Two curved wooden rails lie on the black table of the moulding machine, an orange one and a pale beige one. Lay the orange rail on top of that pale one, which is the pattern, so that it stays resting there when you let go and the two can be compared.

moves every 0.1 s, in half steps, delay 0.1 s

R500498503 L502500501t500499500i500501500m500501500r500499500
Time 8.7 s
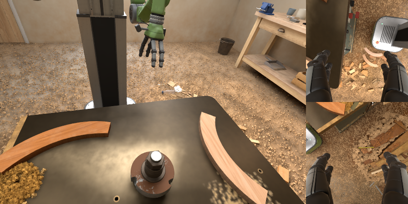C541 R337556323511597479465484408126t518426647i518574647m482574647r482426647e365520400 L506581422492598481460515591126t518574647i518426647m482426647r482574647e488553500

L491500492500502500500t500494500i500506500m500506500r500494500
L478498477500506500500t500488500i500512500m500512500r500488500
R503496503 L462498458498518499500t500489500i500512500m500512500r500488500
L449498443494536498500t500491500i500510500m500510500r500490500
L442500438493552496500t500494500i500504500m500504500r500496500
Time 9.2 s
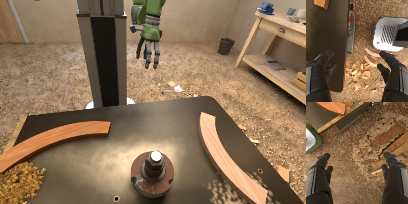C541 R337556323512597479465485408126t518426647i518574647m482574647r482426647e365520400 L500581416491598481469515594107t518562647i518439647m482439647r482561647e490554496

L442498438491562495500t500501501i500503501m500503501r500497501
L442498438488568496500t500494502i500518501m500518501r500482501
L444496439485572496500t500501500i500501500m500501500r500499500
L444496439485572496500t500497500i500504500m500504500r500496500
L444496436484570495500t500501499i500492499m500492499r500508499
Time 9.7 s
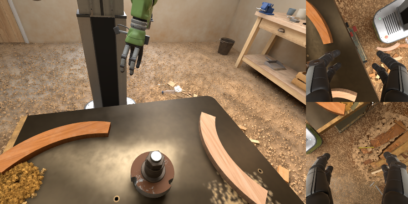C541 R337556322511597479465485408126t518426647i518574647m482574647r482426647e365520400 L484581399484597480525524594092t518557648i518449648m482449648r482551648e493555482

L444498436484570495500t500500499i500495499m500495499r500505499e496492442
L442498438482570493500e493490442
L444496439482570493500e491490444
L444498439481570495500e487492443
L447496439479570494500e486490445
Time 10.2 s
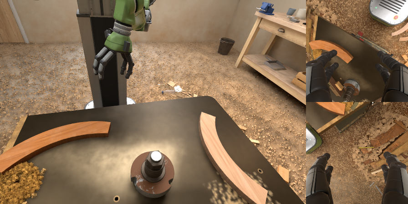C541 R337556322511597479465485408126t518426647i518574647m482574647r482426647e365520400 L469580383477595479576531557098t518557647i518443647m482443647r482557647e491552467

L447496439477570494500e483488445
L448496440477570494500e487488446
L447498441477570494500e483486448
L449498443474568494500e484484451
L452496445472568493500
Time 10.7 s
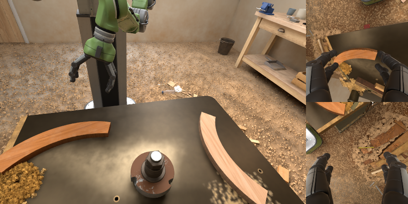C541 R337556322511597479465485408126t518426647i518574647m482574647r482426647e365520400 L454580367469593479595530496099t518557647i518443647m482443647r482557647e487549453

L455496448471570492500
L455496451471570492500
L458498453469568493500
L460498454468568492500
L461498456469562493500
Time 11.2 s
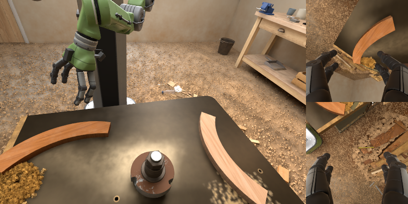C541 R337556322511597479465485408126t518426647i518574647m482574647r482426647e365520400 L441580353462590478575516435099t518557647i518443647m482443647r482557647e482544441

L461498456474552494500
L466498459480536496500
L471496466488518498500
L482496478
R502498504 L492496491
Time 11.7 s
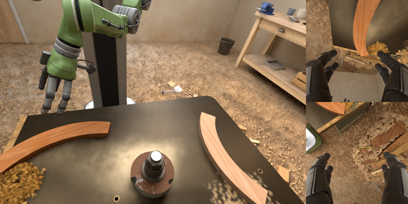C541 R337556322511597479465485408126t518426647i518574647m482574647r482426647e365520400 L431580342458588477549500413099t518557647i518443647m482443647r482557647e478544430

hold
hold
hold
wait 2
L505498504
hold
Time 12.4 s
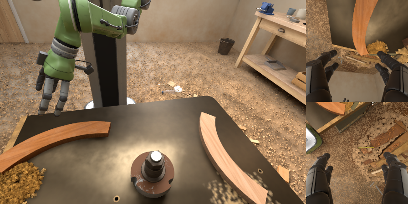C541 R337556322512597479465485408126t518426647i518574647m482574647r482426647e365521400 L431579342458587476549500413099t518557647i518443647m482443647r482557647e477544429

hold
hold
hold
R500506503e500508497 L500508503e500506497
R500522503e500522497 L500522503e500522497
R502538504e500538497 L502538504e500536497
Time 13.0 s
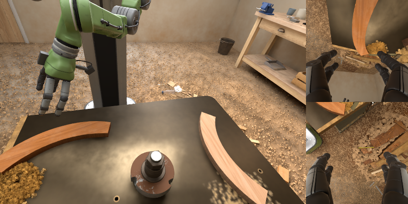C541 R337557322511597479465485408126t518426647i518574647m482574647r482426647e365521400 L431580342458587476549500413099t518557647i518443647m482443647r482557647e477545429

R503548503e501548498 L502548501e500548497
R503552503e501552498 L502554501e500554497
R503550503e500550497 L502550501e500552497
R500544503e500546497 L502544504e500546497
R500542503e500544497 L502544504e500544497
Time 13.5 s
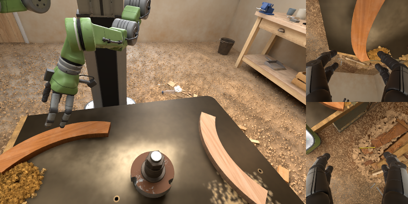C541 R337570322512597480465485408126t518426647i518574647m482574647r482426647e365533400 L431593342458587476549500413099t518557647i518443647m482443647r482557647e477557429

R502542504e500544497 L502544504e500544497
R502542504e500544497 L500542503e498542496
R502538504e500542497 L502540501e500540497
R500530503e498536496 L502532501e499532494
R500518503e499524494 L502518501e499520494
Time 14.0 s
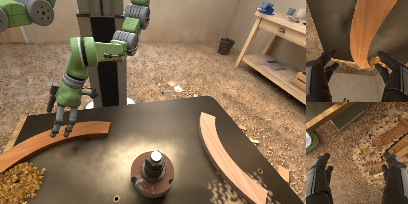C541 R337581323512597479465485408126t518426647i518574647m482574647r482426647e365545400 L431604342458587476549500413099t518557647i518443647m482443647r482557647e477569429

Re500508497 Le500506497
R502498504 L502498504
Re500500497 Le500498497
hold
hold
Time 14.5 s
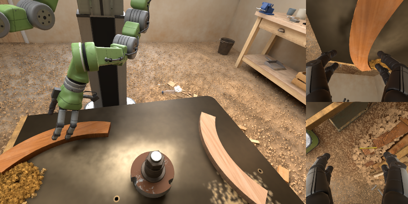C541 R337584323512597479465485408126t518426647i518574647m482574647r482426647e365548400 L431607342458587476549500413099t518557647i518443647m482443647r482557647e477572429

L496518492505500491500t500492500i500505500m500505500r500495500
L493536487511498480500t500486500i500511500m500511500r500489500
L492540488511498480500i500512500m500512500r500488500
L495534493507498485500i500512500m500512500r500488500
L500528497504500493500i500512500m500512500r500488500
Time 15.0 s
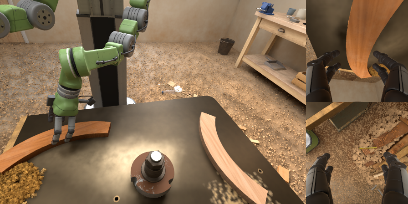C541 R337584322512597479465485408126t518426647i518574647m482574647r482426647e365548400 L430613340467592481550500413078t518545647i518452647m482452647r482548647e474567425

L502518501t500498500i500512500m500512500r500488500
L505510504t500495500i500505500m500505500r500495500
Lt500493500i500505500m500501500r500500499
Lt500499500m500504500r500496500
Lt500492499i500516497m500517497r500483497
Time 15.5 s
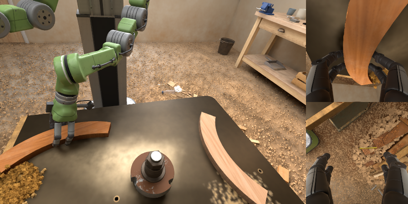C541 R337584323512597479465485408126t518426647i518574647m482574647r482426647e365548400 L430617339470594483550500413061t518540647i518463647m482462647r482539647e473566423

Lt500482496i500530492m500531491r500469492
Lt500475494i500537488m500538487r500461487
Lt500476494
hold
hold
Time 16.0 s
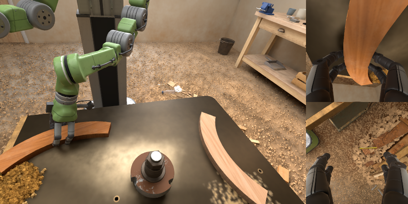C541 R337584323512597479465485408126t518426647i518574647m482574647r482426647e365548400 L430617339470594483550500413056t518538646i518466646m482465646r482537646e473566423

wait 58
L503482503
L509460502
L524436499498498499500
L543422501500494500500
L561418501500488500500
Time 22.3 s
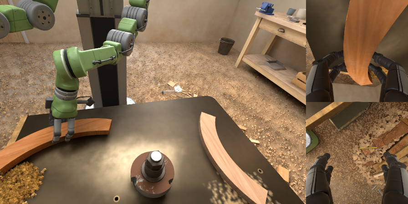C541 R337584322512597480465485408126t518426647i518574647m482574647r482426647e365548400 L432611339470594483550500414056t518538646i518466646m482465646r482537646e473565423

L578420499500480500500
L589430498500474500500
L595436497500470500500
L601444497500470500500
L603450497500470500500
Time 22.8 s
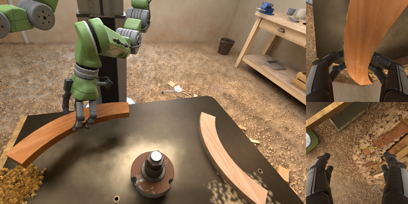C541 R337584322512597479465485408126t518426647i518574647m482574647r482426647e365548400 L452593338474594478565500424056t518538646i518466646m482465646r482537646e481562423

L605458498500470500500
L608462498500472500500
L611466497501472498500
L611470497500472497500
L609476496498474499500
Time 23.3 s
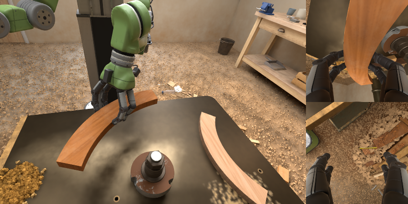C541 R337584322512597479465485408126t518426647i518574647m482574647r482426647e365548400 L479583336480594472583501444056t518538646i518466646m482465646r482537646e492560422

L609480496500474500500
L611484497500474500500
L611488497498472499500
L611494497498472499500
L611496497498472499500
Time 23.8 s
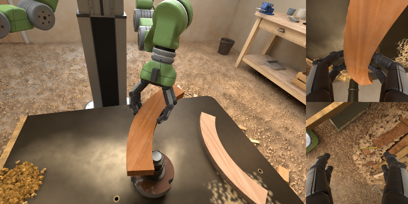C541 R337584322512597479465485408126t518426647i518574647m482574647r482426647e365548400 L508579334487594468594501465056t518538646i518466646m482465646r482537646e504557421

L611502497501472498500
L611506497501472498500
L609512499498472499500
L608518498498470499500
L605526498498468499500
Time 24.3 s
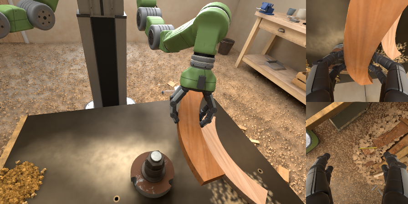C541 R337584322512597479465485408126t518426647i518574647m482574647r482426647e364548400 L537581332496594466599501490056t518538646i518466646m482465646r482537646e516554420

L601534497498466499500
L595548497498468499500
L587558498498472499500
L567564500498480499500
L546562501498488499500
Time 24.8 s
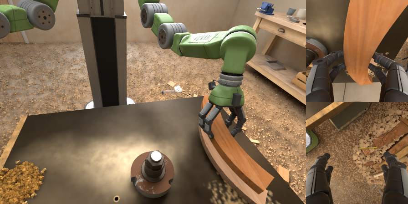C541 R337584322512597479465485408126t518426647i518574647m482574647r482426647e364548400 L563592330505594467598501517056t518538646i518466646m482465646r482537646e526551419

L524552502
L512540502
L502520501
hold
hold
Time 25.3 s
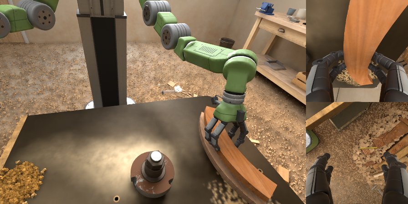C541 R337584323511597479465485408126t518426647i518574647m482574647r482426647e364548400 L570605330507594467597501523056t518538646i518466646m482465646r482537646e529551419

hold
hold
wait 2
L496496505
hold
hold
